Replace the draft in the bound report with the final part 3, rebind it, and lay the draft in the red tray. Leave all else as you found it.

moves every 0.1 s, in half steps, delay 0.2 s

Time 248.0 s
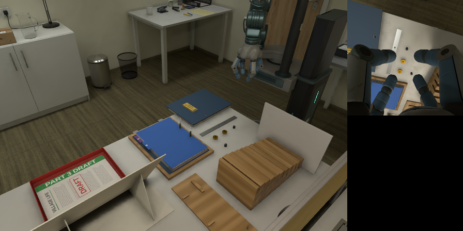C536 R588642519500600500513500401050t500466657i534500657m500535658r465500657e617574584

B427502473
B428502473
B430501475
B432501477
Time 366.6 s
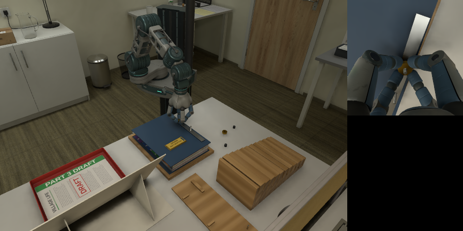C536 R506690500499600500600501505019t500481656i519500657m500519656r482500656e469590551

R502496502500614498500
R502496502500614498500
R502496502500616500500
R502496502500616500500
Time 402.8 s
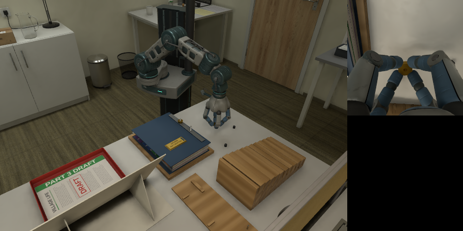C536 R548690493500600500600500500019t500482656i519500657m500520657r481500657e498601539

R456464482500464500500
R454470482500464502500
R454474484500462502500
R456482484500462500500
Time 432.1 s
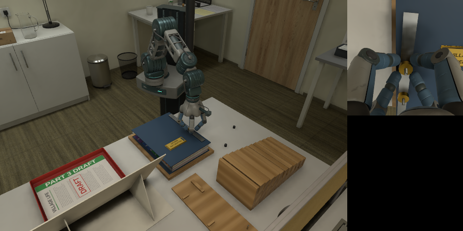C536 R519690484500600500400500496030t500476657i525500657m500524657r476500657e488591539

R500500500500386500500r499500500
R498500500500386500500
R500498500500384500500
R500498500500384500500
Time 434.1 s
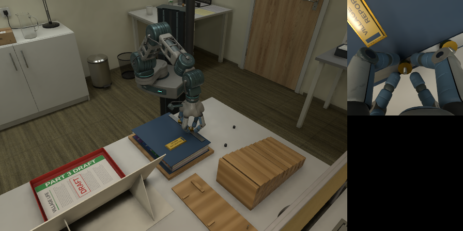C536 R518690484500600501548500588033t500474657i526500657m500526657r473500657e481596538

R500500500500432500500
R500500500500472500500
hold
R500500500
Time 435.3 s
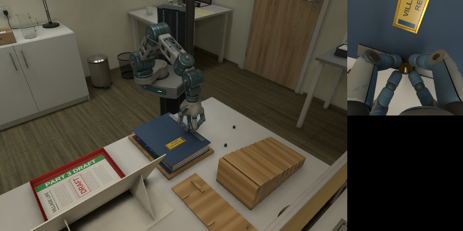C536 R518690484500600500482500598025t500478657i523500658m500522658r479500658e480597539

R500500500502612500500t500514493i478500489m500479489r518500489
R500500500500616500500t500514493i476500487m500478488r520500488
R500498502500616500500
R500498502500616500500
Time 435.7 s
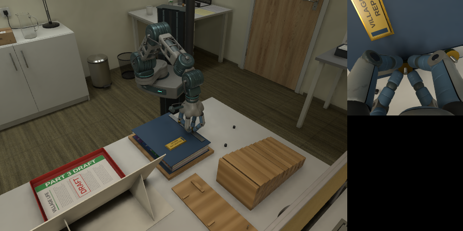C536 R518691484501600500549499587019t500481656i520500657m500519656r482500656e481596538

R500498502500614500500i478500488
R500498502500614500500e502500500
R500498502502616500500
R500498502502616500500
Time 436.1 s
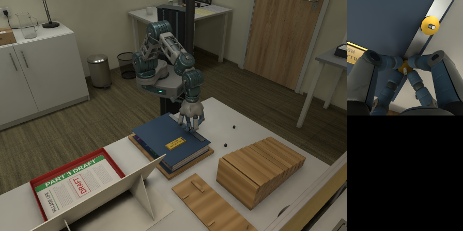C536 R518691484500600500598500522018t500481656i519500657m500519656r482500656e482595539

R502498502502616500500
R502498502500614500500
R502498502500614500500
R502498500500616500500
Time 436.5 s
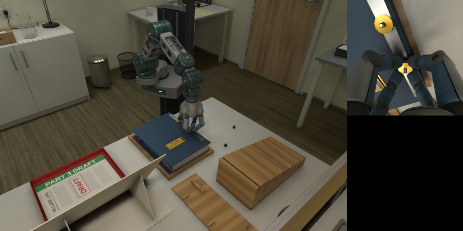C536 R518691484500600500581500442018t500481656i519500657m500519656r482500656e483594538

R502498500500616500500
R502498500500616500500
R502498500500614500500
R502498500500614500500
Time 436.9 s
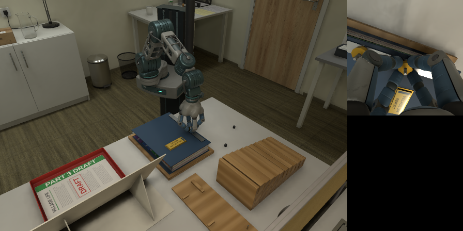C536 R518691484500600500512500401018t500481656i519500657m500519656r482500656e484593539

R502498500500616500500
R502498500500616500500
R502498500500616500500
R502498500500616500500
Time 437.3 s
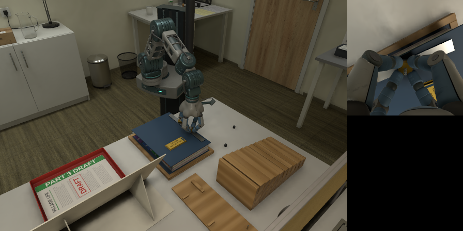C536 R518691484500600500434500425018t500482656i519500657m500519656r482500656e486592539

R502500500500616500500e502498502
R502500500498614500500
R502498500498614500500
R502498500500616500500
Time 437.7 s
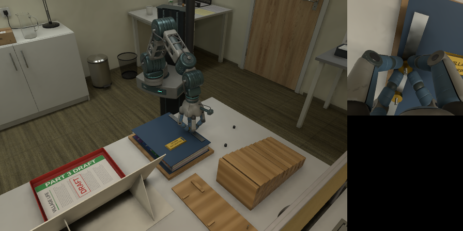C536 R518691484500600500400500508018t500482656i519500657m500519656r482500656e488591539

R500500498500616500500i477500487m499479488r518500490
R500498500500590500500t500506497i488500494m500489495r509500495
R500498500500544500500t500501500i501500500m500501500r501500500
R500498500500486500500t500498500i502500500m500502500r498500500
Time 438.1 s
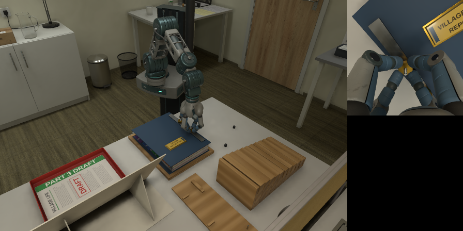C536 R518691484500600500430500572018t500482656i519500657m500519656r482500656e490590540

R500498500500434500500t500496500i504500500m500504500r496500500
R500498500500402500500t500496500i504500500m500504500r496500500
R498500500500392500500t500497500r497500500
R500500500500390500500
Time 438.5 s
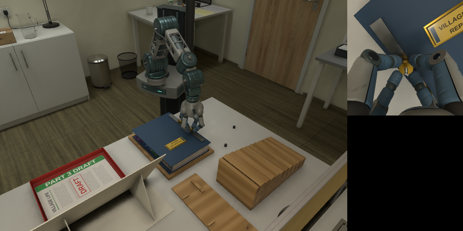C536 R518691484500600500412500548027t500478656i523500657m500523657r478500656e489590540

R500500500500390500500t500499500i502500500m500501500r498500500
R498498500500390498500t500498501m500501500r497500501
R498500500500390498500t500498501m500502500
R498500498500392500500t500498501
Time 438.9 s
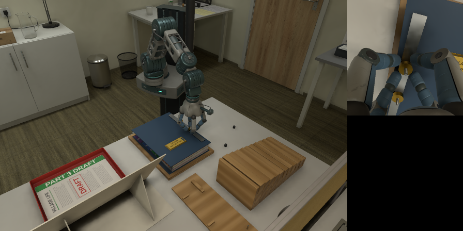C536 R519691484500600500402500481030t500476656i526500658m500525657r476500657e488591539

R502500500500392500500r498500500
R500500500500390500500t500499500
R500500500500390500500t500499500
R500500500500390500500
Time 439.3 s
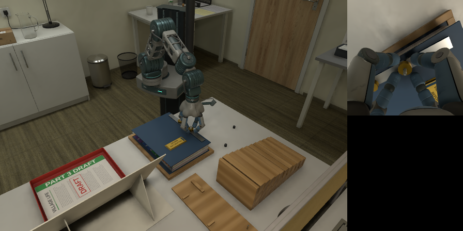C536 R519691484500600500445500417033t500474657i526500658m500526657r474500657e486592539

R500500500500392500500
R498500500500392500500
R500500500500390500500
R500500500500390500500
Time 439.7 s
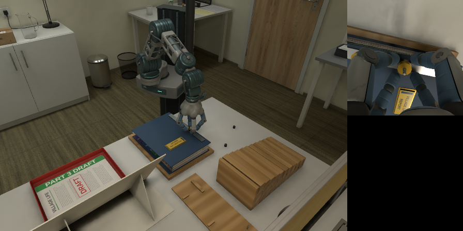C536 R518691484500600500520500402034t500473657i526500658m500527657r473500657e485593539

R500500500500390500500
R500500500500392500500
R500502500500392500500
R500500500500390498500
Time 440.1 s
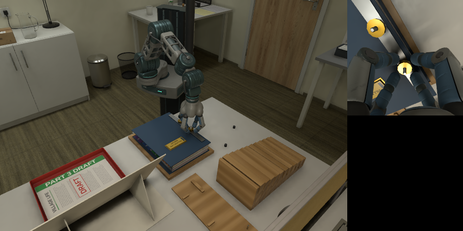C536 R518691484500600500584500446034t500473657i526500658m500527657r473500657e483594538

R500500500500390498500
R500500502498390500500
R500500502498392500500e492510502
R500500500500414500500
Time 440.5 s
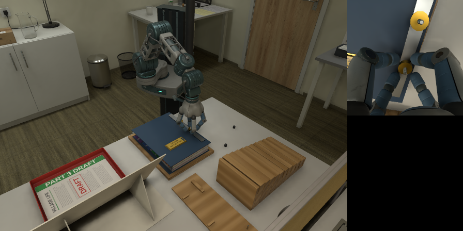C536 R518691484501600500597499522034t500473657i526500658m500527657r473500657e482595538

R498500500500456500500
R500500500
hold
hold
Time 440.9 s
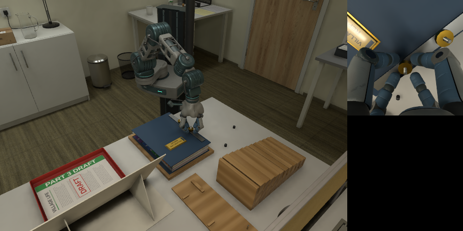C536 R519691484500600500575500566034t500473657i526500657m500527657r473500657e481596538

hold
R500498500500502500500t500506500i495500500m500495500r505500500
Rt500510500m500490500r510500500
R500498500500504500500t500505500i495500500
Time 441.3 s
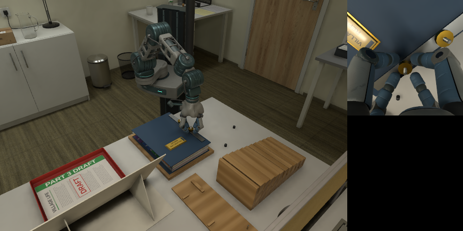C536 R518691484500600500576500565034t500473657i526500657m500527657r473500657e481596538

R500500502500510500500t500505500i495500500m500496500r505500500
R500500502500542500500t500500499i495500500m500501500r501500500
R500500500500578500500t500505498i495500498m500495498r505500498
R500500500500600500500t500510495i488500494m500485493r514500493
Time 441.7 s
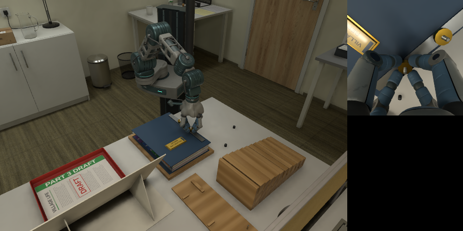C536 R518691484500600500580500560022t500480658i521500658m500520658r480500658e481596539

R502500500500606500500t500515493i481500489m500477488r523500488
R500500500500608500500t500516492i479500488m500477487r523500487
R500500500500608500500
R500498502500608500500
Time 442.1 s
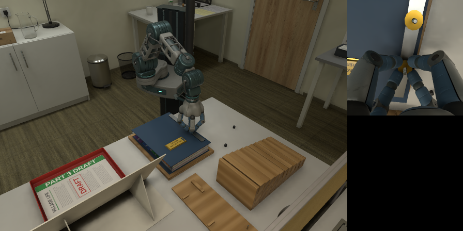C536 R518691484500600500600500493019t500481657i519500657m500518657r482500657e482595539

R502498502500606500500
R502498500502606500500
R502498502502608500500
R502498502500608500500
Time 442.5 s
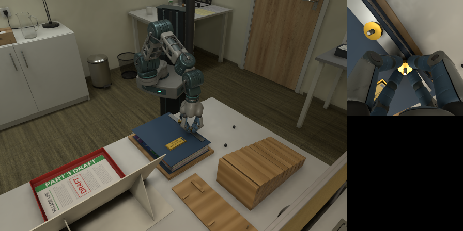C536 R518691484500600500566500425018t500481657i519500657m500518657r482500657e483594539

R502498502500608500500
R502498502500608500500
R502498500500608500500
R502498500500608500500
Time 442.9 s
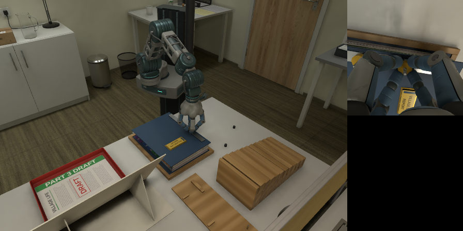C536 R518691484500600500495500400018t500481657i519500657m500518657r482500657e485593539

R502498500500604498500e500496502
R500500500500492500500
Rt500515493m499478488
Rm499478488r523500487
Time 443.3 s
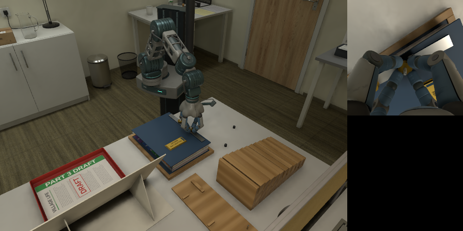C536 R518691484500600500434500425019t500481657i519500657m500519657r481500657e486592539

Rm499478488
Rm499478488
Rt500512494i483500491m499481490r520500489
Rt500505498i493500497m499492496r509500496
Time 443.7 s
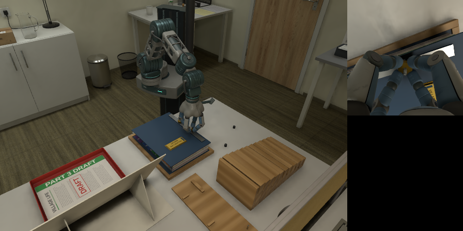C536 R518691484500600500452500412018t500481657i519500657m500518657r482500657e486592539

Rt500499500i501500500m500501500r499500500
Rt500497500i503500500m500503500r497500500
Rt500495500i505500500m500504500r495500500
Rt500488500i512500500m500512500r488500500
Rt500490500i510500500m500511500r489500500
Rm500508500r492500500
Rr497500500
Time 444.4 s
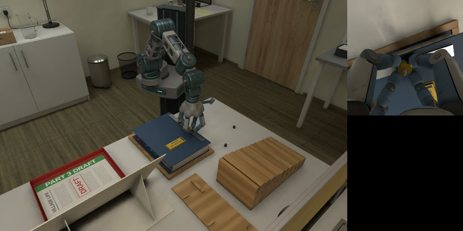C536 R518691484500600500453500412030t500475657i524500657m500524657r476500658e486592539

hold
hold
R500496500
R500492500
R502484500
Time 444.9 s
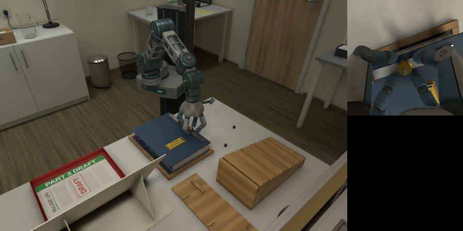C536 R518691484500600500453500412044t500468657i531500657m500532658r468500658e486592539

R507474497t500503500i497500500m500496500r504500500
R523466492t500505500i496500500m500495500r505500500
R542462488
R563470480t500501500m500497499r503500499
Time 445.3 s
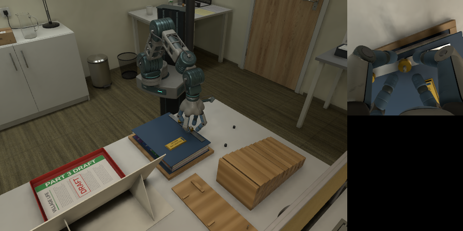C536 R519688484500600500453500412044t500469657i531500657m500531657r469500658e486592539

R578484473t500505498i491500497m500491496r510500496
R588508471t500501500i499500500m500498499r503500499
R590528470t500506498i492500497m500491497r509500497
R583538474498500498500t500509496i487500494m500486494r514500494
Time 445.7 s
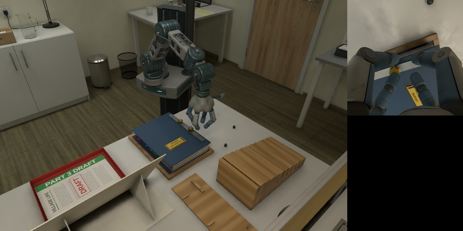C536 R531681480500600501453500412034t500473657i527500657m500526657r474500657e493594537

R573540476t500498501i502500502m500504502r496500502
R553532481i506500503
R535522489
R517510495
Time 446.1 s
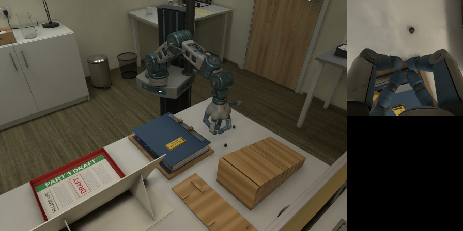C536 R548688474500600501453500412016t500481654i517500653m500515653r485500653e507605530

R506504499
hold
hold
hold
